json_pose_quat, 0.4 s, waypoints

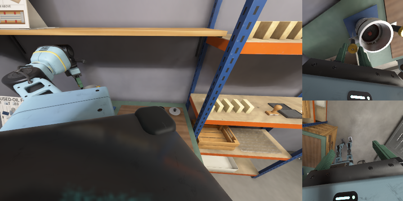R 431 -259 483, 0 -1 -100, 0 -100 1, 110. L -84 836 260, 0 1 -100, 35 -94 -1, 32. Base. Head 64 38. Camera 85 78 598, 34 71 -62, 90 -44 0
{"right": {"position": [0.431, -0.259, 0.483], "rotation": [0.003, 1.000, 0.001, 0.001], "gripper": 0.110}, "left": {"position": [-0.084, 0.836, 0.260], "rotation": [0.003, -0.984, -0.178, 0.001], "gripper": 0.032}, "base": [0.000, 0.000, 0.000], "head": [1.118, 0.664]}

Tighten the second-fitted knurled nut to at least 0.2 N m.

{"left": {"rotation": [0.003, -0.819, -0.574, 0.002]}, "head": [1.116, 0.664]}
